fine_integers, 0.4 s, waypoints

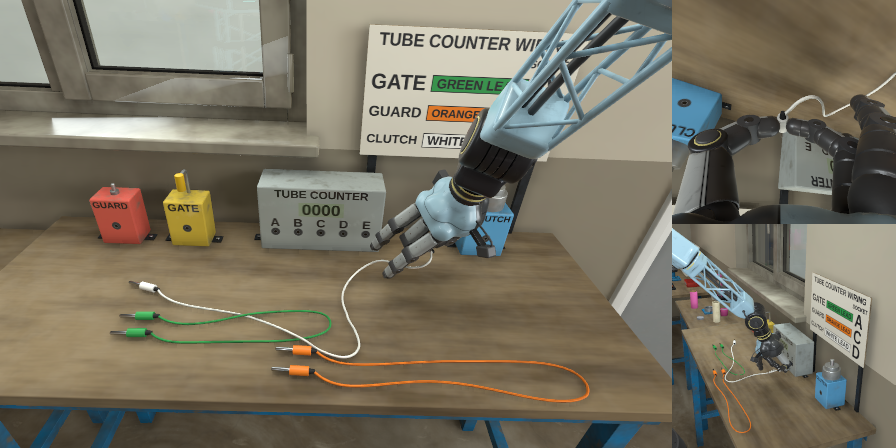R 836 23 901, 24 36 -90, -88 47 -5, 7, tips 0 -17 159, 30 94 176, 0 13 161, -30 95 176. Base. Camera 237 -231 1342, 65 53 -54, 65 -76 4
83634,2291,90083,-14116,23293,2593,672,0,-1728,15882,3034,9423,17638,0,1274,16061,-3034,9483,17588,0,0,0

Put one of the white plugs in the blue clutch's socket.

90375,-5149,89373,-11842,24172,1608,0,0,-379,15032,3034,9417,17638,0,-827,14711,-3034,9437,17634,30,0,3
